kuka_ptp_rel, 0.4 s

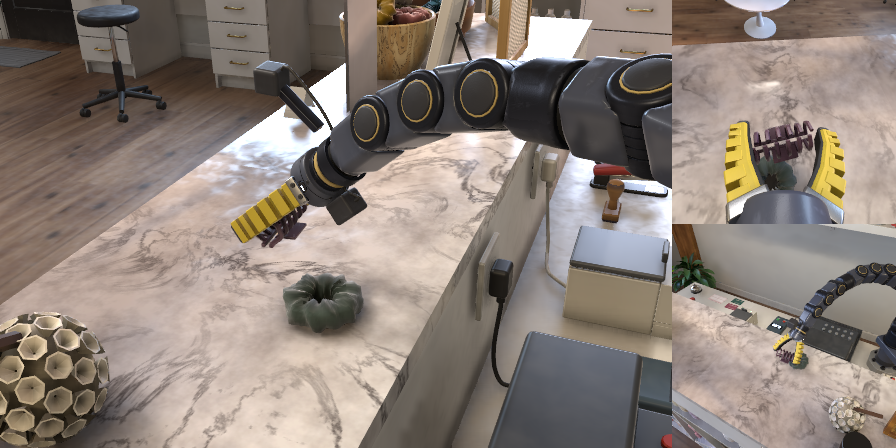R joints -41 5 35 17 -52 12 160, 556 74 91, 64 38 -66, 52 -86 1, 64. Camera -66 248 419, 83 -31 -47, -37 -93 -3

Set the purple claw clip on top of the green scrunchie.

PTP_REL {A1 15.53, A2 -1.21, A3 0.27, A4 4.23, A5 6.02, A6 0.34, A7 -13.10}
GRIP(54.4)
